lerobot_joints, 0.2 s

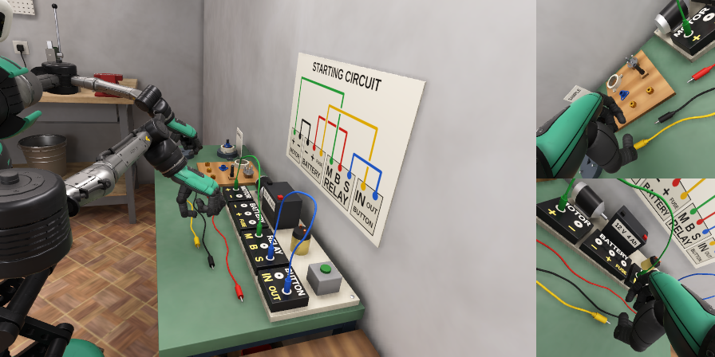R joints 97 29 -90 106 50 -86 74, 532 -28 72, 1 -13 -99, 100 4 1, 9, tips 18 30 106, 18 65 108, 6 44 74, -10 40 66, -21 39 59. L joints 105 86 -99 122 -125 67 -128, 491 368 73, -1 12 -99, -98 -18 -1, 9, tips 18 -30 106, 18 -64 108, 6 -43 74, -10 -40 66, -21 -39 59. Torso joints 216. Base. Camera 507 -683 482, 23 88 -41, 97 -21 9
{"right_j1.pos": 96.8, "right_j2.pos": 28.6, "right_j3.pos": -90.0, "right_j4.pos": 106.0, "right_j5.pos": 49.8, "right_j6.pos": -86.5, "right_j7.pos": 74.1, "right_grip.pos": 10, "right_thumb_x.pos": 17.7, "right_thumb_y.pos": 29.6, "right_thumb_z.pos": 106.5, "right_index_x.pos": 17.8, "right_index_y.pos": 64.6, "right_index_z.pos": 107.7, "right_middle_x.pos": 6.1, "right_middle_y.pos": 43.6, "right_middle_z.pos": 74.4, "right_ring_x.pos": -10.0, "right_ring_y.pos": 39.8, "right_ring_z.pos": 65.5, "right_little_x.pos": -21.3, "right_little_y.pos": 39.0, "right_little_z.pos": 59.5, "left_j1.pos": 105.1, "left_j2.pos": 85.8, "left_j3.pos": -98.7, "left_j4.pos": 122.1, "left_j5.pos": -124.7, "left_j6.pos": 67.4, "left_j7.pos": -128.2, "left_grip.pos": 9, "left_thumb_x.pos": 17.7, "left_thumb_y.pos": -29.8, "left_thumb_z.pos": 106.5, "left_index_x.pos": 17.7, "left_index_y.pos": -64.4, "left_index_z.pos": 108.1, "left_middle_x.pos": 5.8, "left_middle_y.pos": -43.0, "left_middle_z.pos": 74.1, "left_ring_x.pos": -10.0, "left_ring_y.pos": -40.2, "left_ring_z.pos": 66.0, "left_little_x.pos": -20.9, "left_little_y.pos": -39.4, "left_little_z.pos": 59.2, "t1.pos": 216.0, "forward.pos": 0.0, "left.pos": 0.0, "turn_left.pos": 0.0}

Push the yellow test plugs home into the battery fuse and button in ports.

{"right_j1.pos": 98.6, "right_j2.pos": 23.7, "right_j3.pos": -93.8, "right_j4.pos": 104.8, "right_j5.pos": 48.5, "right_j6.pos": -91.2, "right_j7.pos": 71.4, "right_grip.pos": 10, "right_thumb_x.pos": 17.8, "right_thumb_y.pos": 29.6, "right_thumb_z.pos": 106.4, "right_index_x.pos": 17.1, "right_index_y.pos": 65.0, "right_index_z.pos": 107.9, "right_middle_x.pos": 6.0, "right_middle_y.pos": 43.7, "right_middle_z.pos": 74.6, "right_ring_x.pos": -10.0, "right_ring_y.pos": 39.9, "right_ring_z.pos": 65.7, "right_little_x.pos": -20.7, "right_little_y.pos": 39.4, "right_little_z.pos": 59.4, "left_j1.pos": 104.2, "left_j2.pos": 86.7, "left_j3.pos": -99.8, "left_j4.pos": 123.9, "left_j5.pos": -130.1, "left_j6.pos": 70.3, "left_j7.pos": -133.2, "left_grip.pos": 9, "left_thumb_x.pos": 17.8, "left_thumb_y.pos": -29.8, "left_thumb_z.pos": 106.4, "left_index_x.pos": 18.2, "left_index_y.pos": -64.9, "left_index_z.pos": 108.2, "left_middle_x.pos": 5.7, "left_middle_y.pos": -43.1, "left_middle_z.pos": 74.4, "left_ring_x.pos": -10.1, "left_ring_y.pos": -39.7, "left_ring_z.pos": 66.5, "left_little_x.pos": -21.3, "left_little_y.pos": -39.4, "left_little_z.pos": 58.9, "t1.pos": 214.9, "forward.pos": 0.0, "left.pos": 0.0, "turn_left.pos": 0.0}
